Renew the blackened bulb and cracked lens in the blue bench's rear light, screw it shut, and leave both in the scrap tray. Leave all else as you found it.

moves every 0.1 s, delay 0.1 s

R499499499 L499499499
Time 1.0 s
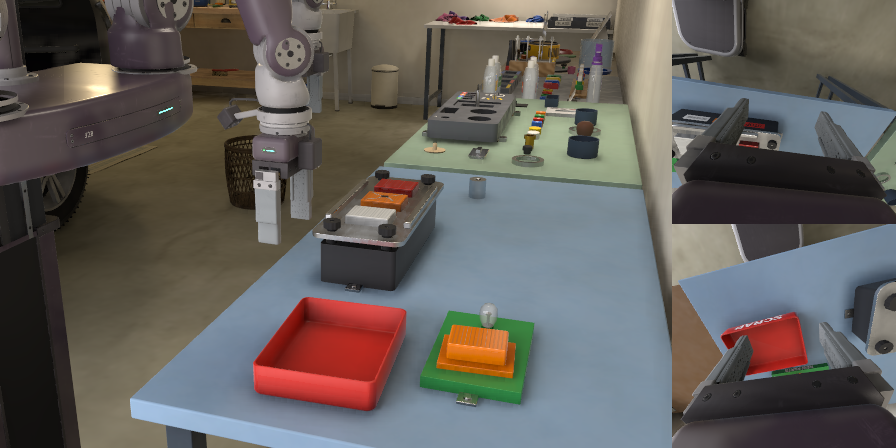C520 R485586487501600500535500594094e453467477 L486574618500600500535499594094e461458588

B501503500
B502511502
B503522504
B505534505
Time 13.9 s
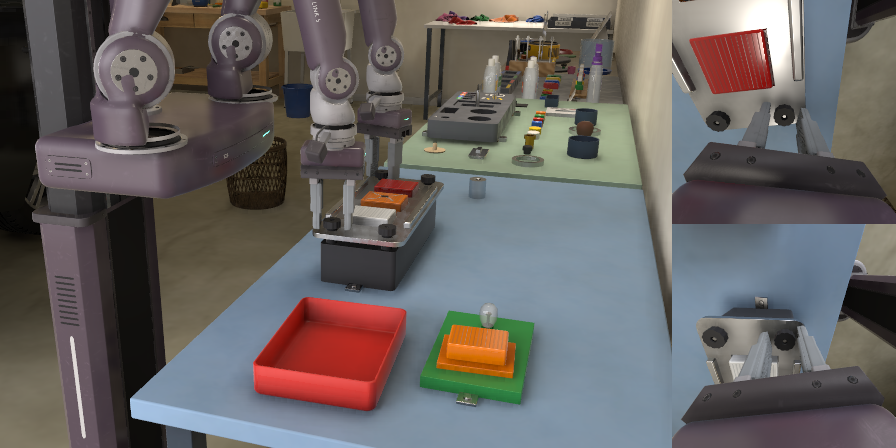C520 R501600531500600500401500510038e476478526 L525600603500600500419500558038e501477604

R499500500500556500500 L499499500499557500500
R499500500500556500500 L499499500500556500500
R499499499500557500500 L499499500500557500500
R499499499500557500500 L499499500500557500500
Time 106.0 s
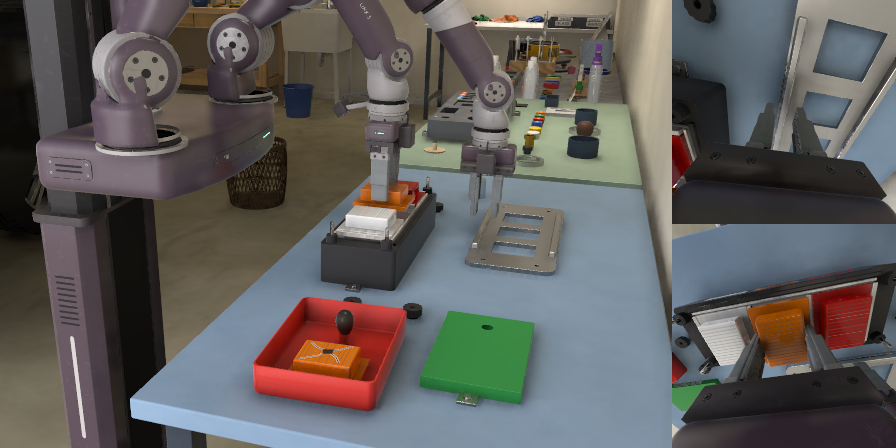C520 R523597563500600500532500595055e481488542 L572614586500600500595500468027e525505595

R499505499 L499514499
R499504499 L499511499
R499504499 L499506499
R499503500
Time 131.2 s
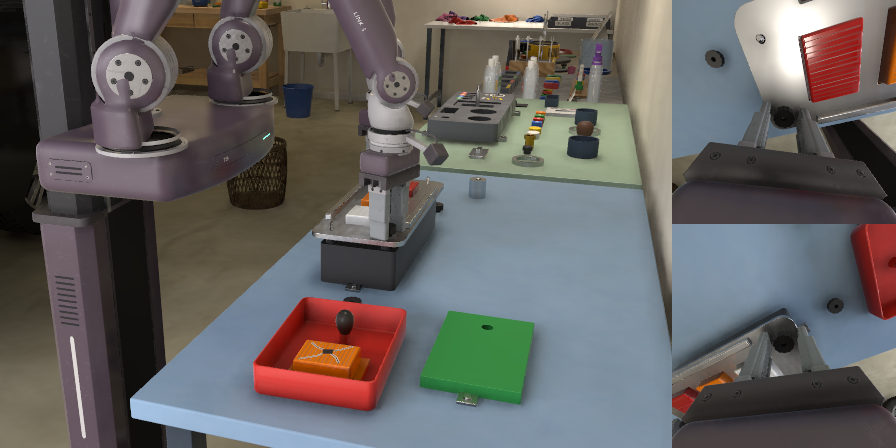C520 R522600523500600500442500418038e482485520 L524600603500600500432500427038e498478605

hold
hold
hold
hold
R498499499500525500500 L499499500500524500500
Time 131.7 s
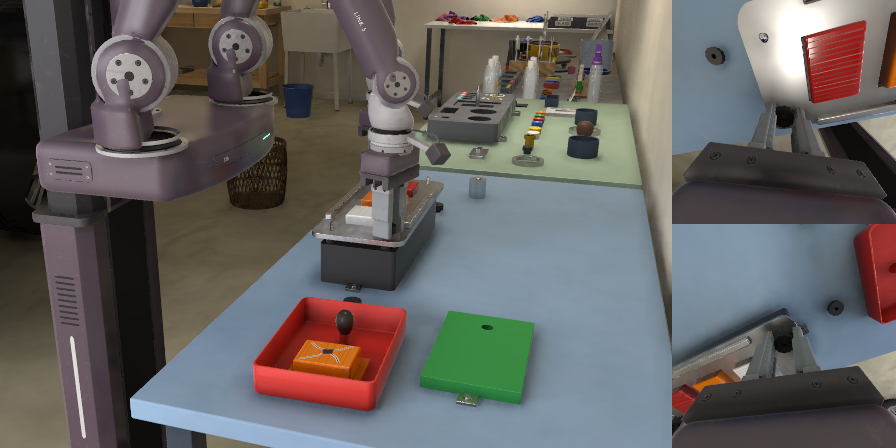C520 R522600523500600500443500418026e482485520 L524600603500600500432500426025e498478605

R498499499500549500500 L499499500500548500500
R498499500500557500500 L499499500500557500500
R499499500500557500500 L499499500500558500500
R499499500500557501500 L499499500500558500500
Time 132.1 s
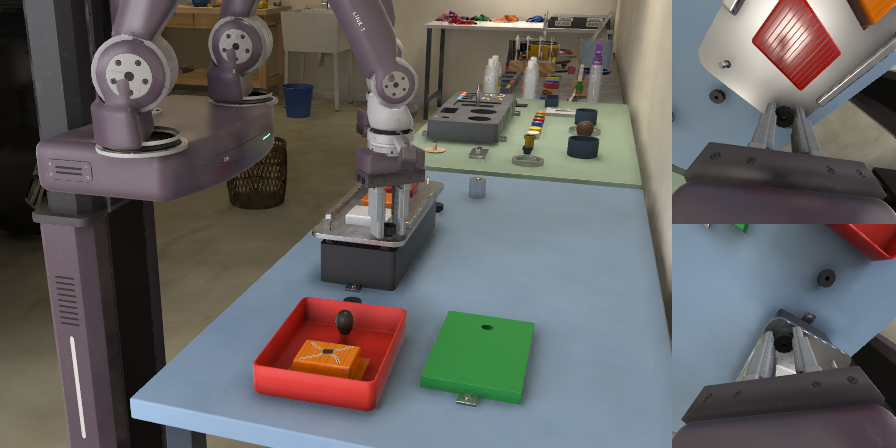C520 R522600522501600500404501472026e482485520 L524600603500600500401500485025e498478605

R499499500499558501500 L499499500500557500500
R500499500499558501500 L499499500499557500500
R500499500500558501500 L499499500499558500500
R501499500500558500500 L499499500500558500500
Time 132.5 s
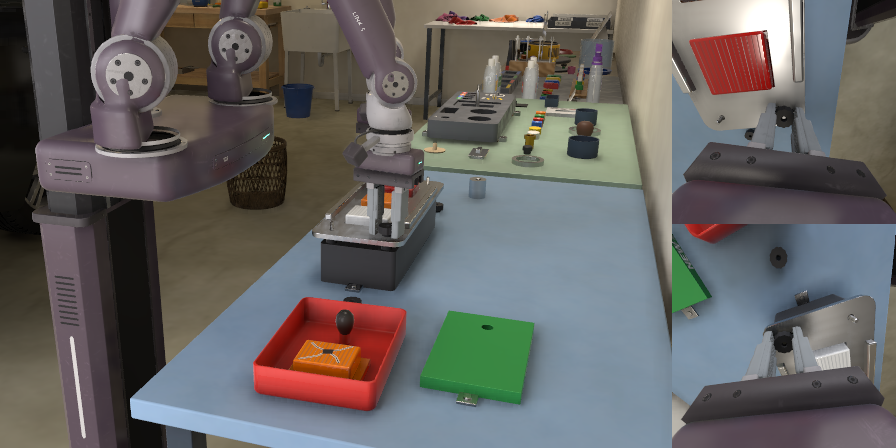C520 R521600523500600499417500556026e482485520 L524600603500600500425500566025e498478604

R501499500500558500500 L499499500500557500500
R501499499500558500500 L499499500499557500500
R502499499500557500500 L499499500499558500500
R502499499500557500500 L499499500500558500500
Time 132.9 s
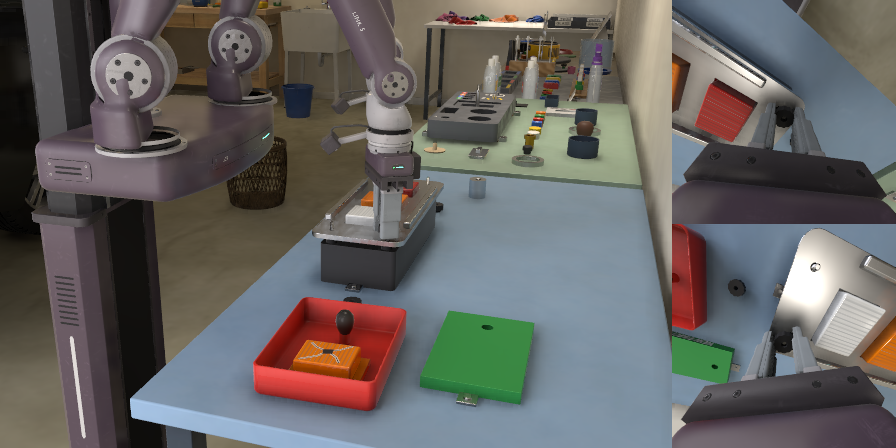C520 R521600523500600500479500598026e482485520 L524600603500600500491500600025e499478604

R502499498499558500500 L499499500500558500500
R502499498499558500500 L499499500500558500500
R502499497499558500500 L499499500500558500500
R501499497499558500500 L499499500500558500500
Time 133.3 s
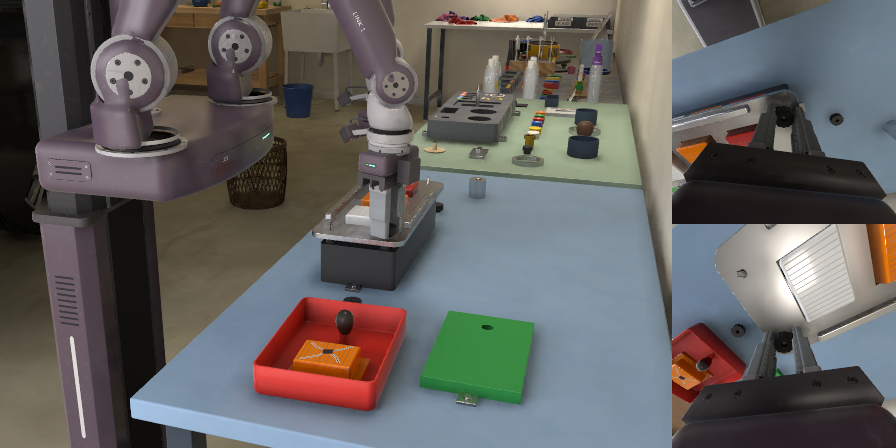C520 R521600523500600501569500572026e482485520 L524600603501600500578500562025e499478604

R501499497499558500500 L499499500500558500500
R501499497499557500500 L499499500500557500500
R500499497499557500500 L499499500500557500500
R500499497498558500500 L499499500500558500500
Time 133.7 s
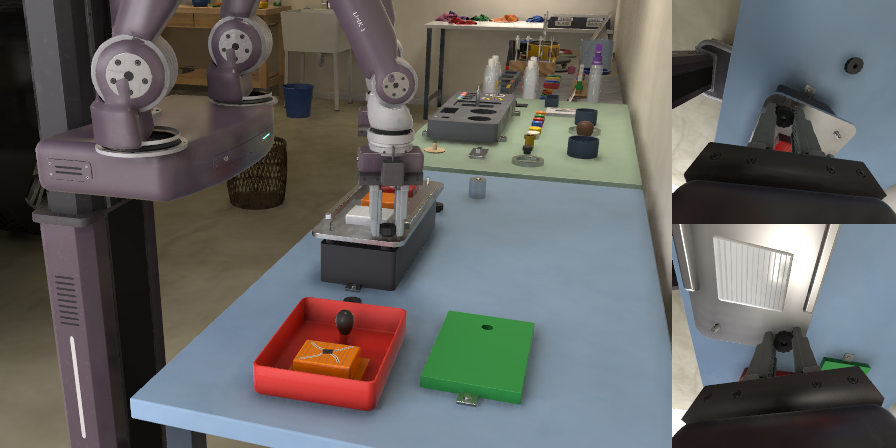C520 R522600523500600501600500494026e482485520 L524600603501600500598499480025e499478604

R500499497498558501500 L499499500500558500500
R500499497499558500500 L499499500500558500500
R499499497499554500500 L499499500500554500500
R499499497499533500500 L499499499500533500500
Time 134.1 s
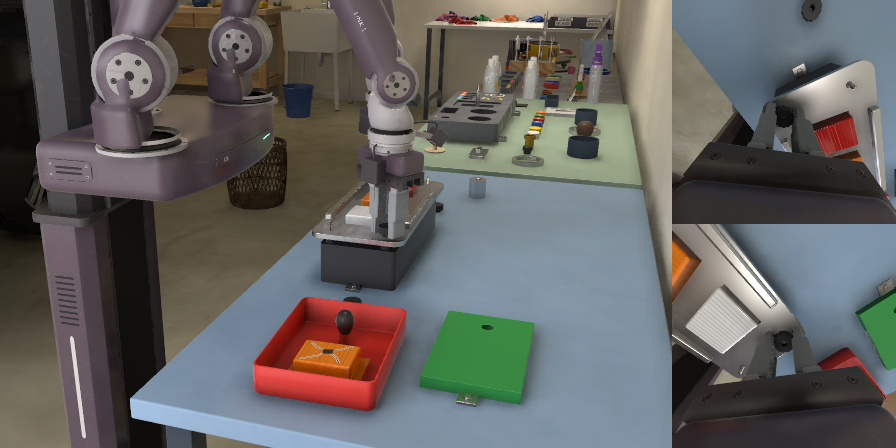C520 R522600523500600500567500426026e482485520 L524600603501600500557500418025e499478604

R499499498499512500512 L499499500500511500513
L499499500500502500500
L499499499
hold
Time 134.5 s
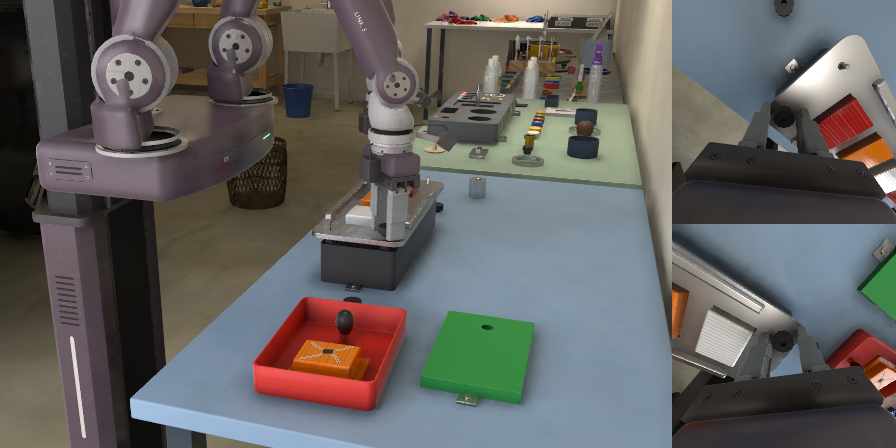C520 R522600523500600500542500409038e482485520 L524600603500600500530500405038e499478605

R499499500500495500500 L499499500500496500500
R499499500500475500500 L499499500500476500500
R499500499501454499500 L499499500500454500500
R499500499501445499500 L499500500500444500500
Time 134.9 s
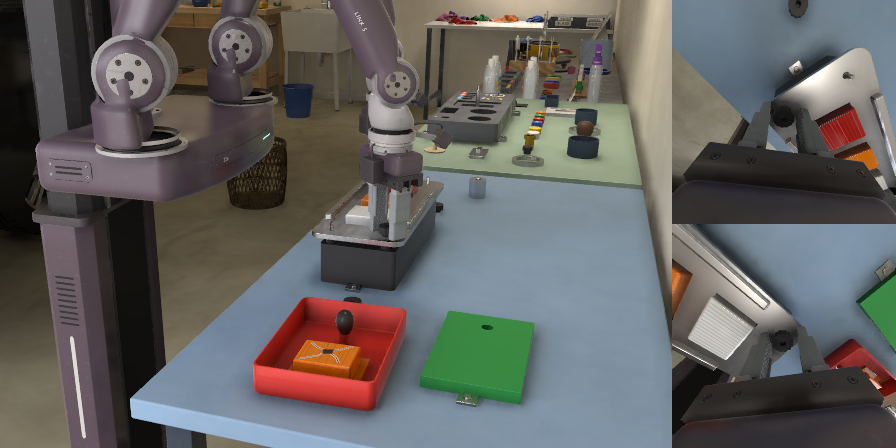C520 R522600523500600500556500417038e482485520 L524600603500600500544500410038e499478604

R499499500500443500500 L499500499500442500500
R499499500500442500500 L499499499500442500500
R499499500501442500500 L499499500500443500500
R499499500501442500500 L499499500500443500500
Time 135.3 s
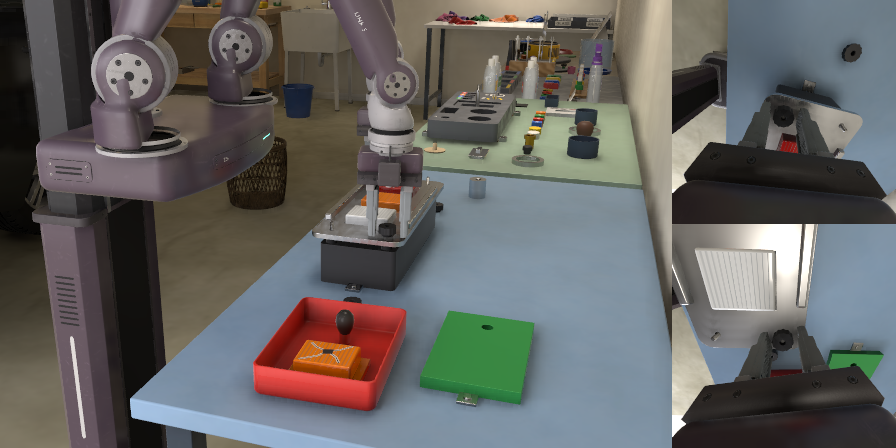C520 R522600523500600500599500488038e482485520 L524600603500600500597499475038e499478604

R499499500500443499500 L499499500501442501500
R499500500500443499500 L499499500500442501500
R499500499501442500500 L499499500500443500500
R499499499501442500500 L499499500501443500500
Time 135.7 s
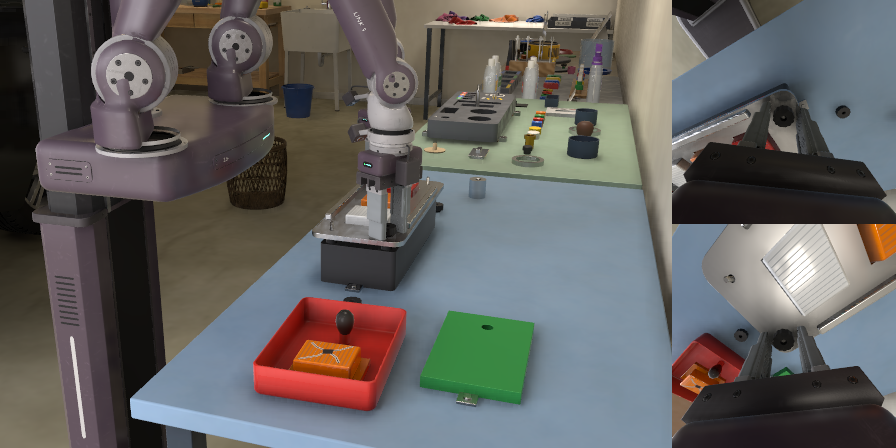C520 R522601523500600500565500576038e482485520 L524600603500600500575500567038e499478605

R499499500500443500500 L499499499501442500500
R499499500500443500500 L499499499500442500500
R499499500500442499500e502500500 L499499500500442499500e496502501
R499499500501442499500 L499499500500442500500
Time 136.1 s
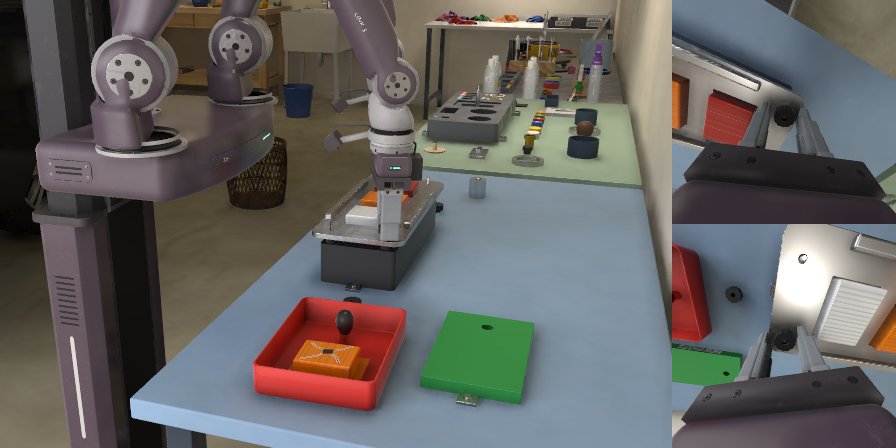C520 R522600523500600500484500599038e482485520 L524600603500600500497500600038e499478604

R498499500500442500500 L498499500500443500500
R499499499500443500500 L499499500500443500500
R499500499500443500500 L499499500500442500500
R499500500501442499500 L499499499500442500500
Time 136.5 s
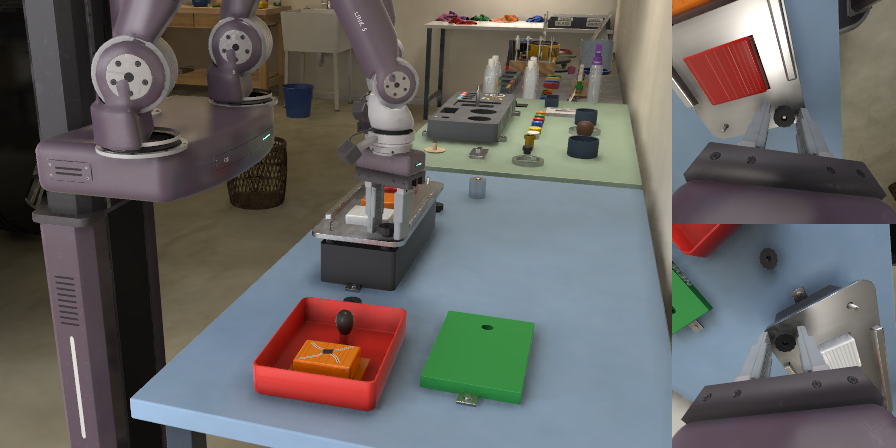C520 R522600522500600500414500551038e483485520 L524600603500600500422500562038e498478605

R499499500501442499500 L499500499501443500500
R499499500500443499500 L499500500501443500500
R499499500500443500500 L499499500500442499500
R499499500500442500500 L499499500500442499500
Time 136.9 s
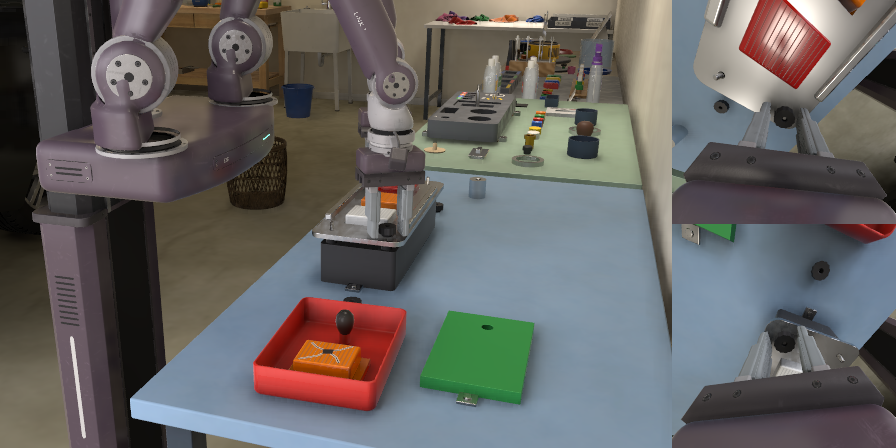C520 R522601523500600500406500467038e483485520 L524600603500600500402500480038e499478604

R499499499500446499500 L499499500500447500500
R499499499500467499500 L499499500500467500500
R499499500500488500462 L499499499500488500462
hold
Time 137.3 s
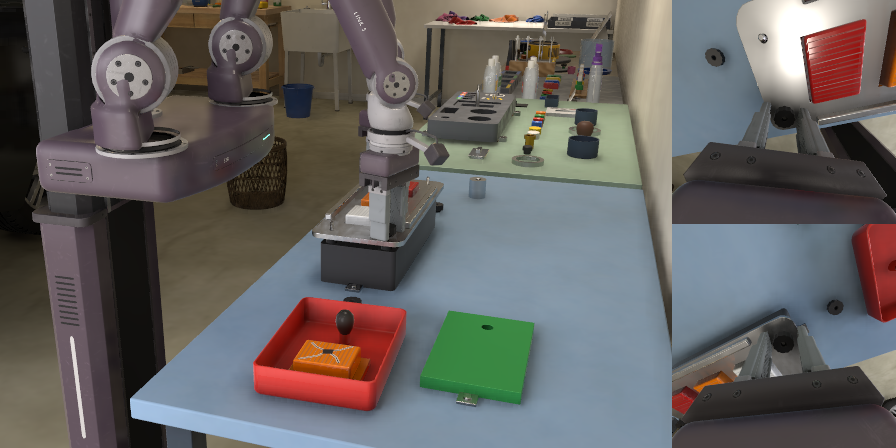C520 R522600522500600500443500418038e482485520 L524600603500600500432500426038e498478605

L499499500
hold
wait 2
R498500499500525500500 L499499500500524500500
R498500499500549500500 L499499500500549500500
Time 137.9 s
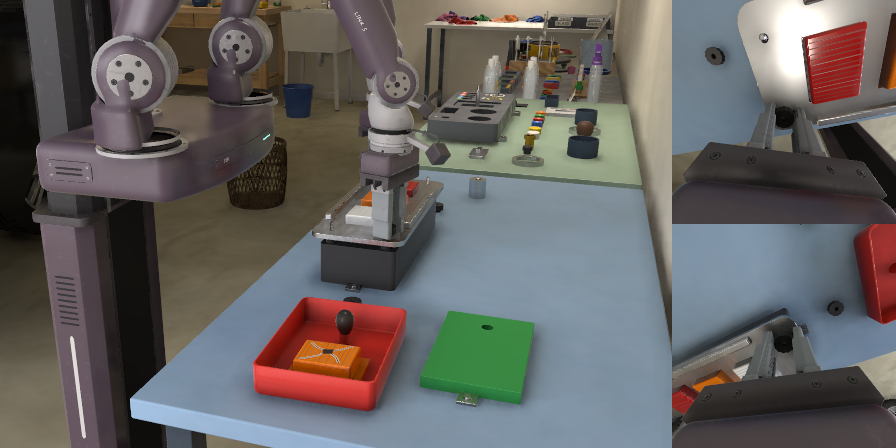C520 R522600523500600500443500418027e482485521 L524600603500600500433500426026e498478605

R498500499500557500500 L499499500500557500500
R499500500500557500500 L499499500500557500500
R499500500500558501500 L499499500500558500500
R499500500500558501500 L499499500500558500500
